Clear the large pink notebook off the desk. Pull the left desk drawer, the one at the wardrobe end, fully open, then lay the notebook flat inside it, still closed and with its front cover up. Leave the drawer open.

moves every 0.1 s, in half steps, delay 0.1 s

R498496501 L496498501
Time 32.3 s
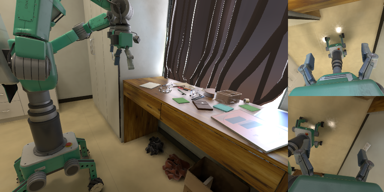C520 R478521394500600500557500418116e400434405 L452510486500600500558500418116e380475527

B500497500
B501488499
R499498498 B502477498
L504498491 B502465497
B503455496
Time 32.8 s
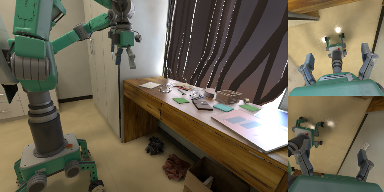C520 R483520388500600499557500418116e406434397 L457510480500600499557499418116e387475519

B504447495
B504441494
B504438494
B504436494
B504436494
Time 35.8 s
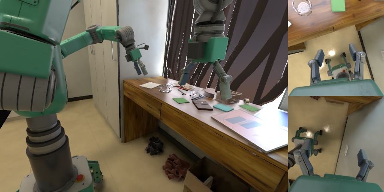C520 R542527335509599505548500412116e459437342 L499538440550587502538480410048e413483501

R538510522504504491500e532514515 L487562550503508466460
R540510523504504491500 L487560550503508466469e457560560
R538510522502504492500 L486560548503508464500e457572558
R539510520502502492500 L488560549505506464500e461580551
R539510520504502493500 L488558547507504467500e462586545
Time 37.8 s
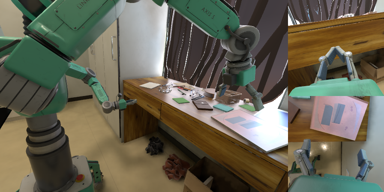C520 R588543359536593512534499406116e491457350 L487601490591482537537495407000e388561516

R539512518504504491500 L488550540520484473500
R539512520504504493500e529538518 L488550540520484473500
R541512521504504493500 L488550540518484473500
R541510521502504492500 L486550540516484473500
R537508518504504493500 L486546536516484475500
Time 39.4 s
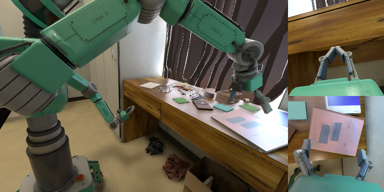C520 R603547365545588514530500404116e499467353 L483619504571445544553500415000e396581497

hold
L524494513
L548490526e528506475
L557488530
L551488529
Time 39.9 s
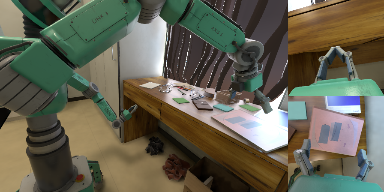C520 R603547365545588514529500404116e499467353 L492618509571445544553500415000e401582493

L546480526
L538474522
L536470522
L532470521
L518480512
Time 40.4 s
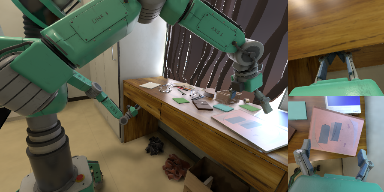C520 R603547365545588514530500404116e499467353 L503612515571445544553500415000e407579490

hold
hold
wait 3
L496498499
hold
hold
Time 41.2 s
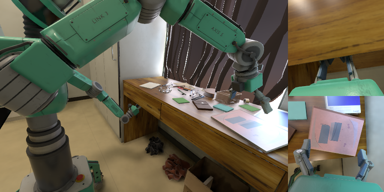C520 R603547365545588514530500404116e499467353 L504612516571445544553500415000e408578490

hold
L480496488
L458496475
L438496465e455500538
L424492453
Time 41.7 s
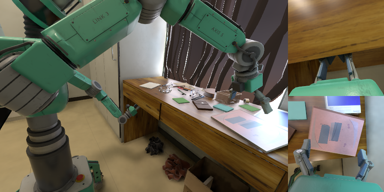C520 R603547366545588514530500404116e499467353 L496612511571446544553500415000e402578496

L415492448
L413492445
L413492445
L413492445e456506517
L413492445e445516511
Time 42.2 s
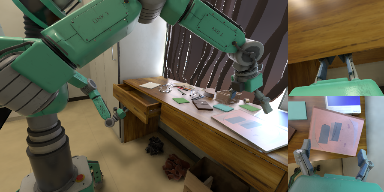C520 R603547366545588514530500404116e499467353 L471612495571446545553500415000e389577505

L415494446e430528504
L415494446e419534497
L413494445e412536490
L411494445e417530487
L413494445e424526484
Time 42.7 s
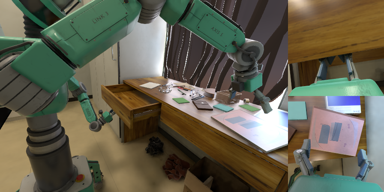C520 R603547366545588514530500404116e499467353 L447612480571446545553500415000e367586504

L413494445500500500500e424524482
L413494445e427520479
L417494446e428518475
L424494452e437512477
L439494461e451508482
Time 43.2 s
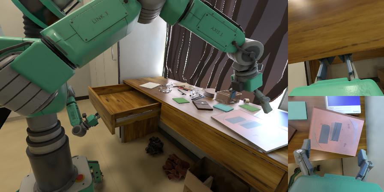C520 R603547366545588514530500404116e499467353 L426612467571445545553500416000e347591497

L455494470e459506483
L464496476e470504488
L470496479e481502492
L482496488
L495496495
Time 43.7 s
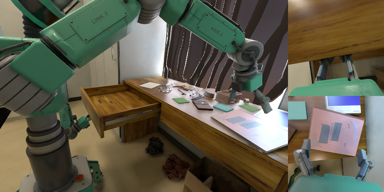C520 R602547366545588514530500404116e499468353 L418612462571445545553500415000e340592494

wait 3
L495496497
L491498494
L488496491
L488496491e483502492
L500496498e502500500
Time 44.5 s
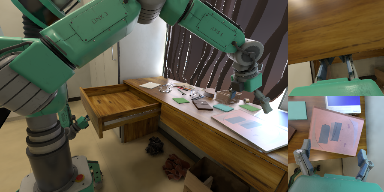C520 R603547366545588514529500404116e499468353 L417612461571445545553500415000e339593494

hold
hold
hold
hold
hold
R519522506 L496522497496500507540
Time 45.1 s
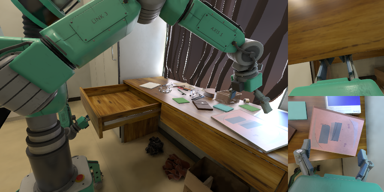C520 R603547366545588514530500404116e499468353 L418612461571446545553500415000e340592494

R542546515 L493548496491500514540
R552560517 L484556497488500520540
R550552515 L471548494485500521540
R542548513 L451542490483500525540
R536546512 L437538487482500527540e454488496
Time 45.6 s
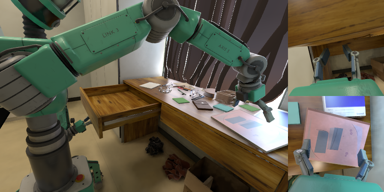C520 R615561370544589514529500404116e511486354 L411625460579465550553500415040e336593492

R523538509 L431536488482500529540e449484498
R509530504 L435532487484500527540e457482501
R502524500 L459518491490500516540
R500522500 L486506497497500505535
R498514500
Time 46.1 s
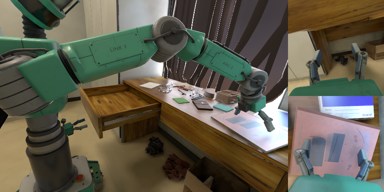C520 R619571371545588514529500404116e514495354 L398632457584486552553500415090e327590492

hold
L500496500
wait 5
L500498500
R498496498
L500498500
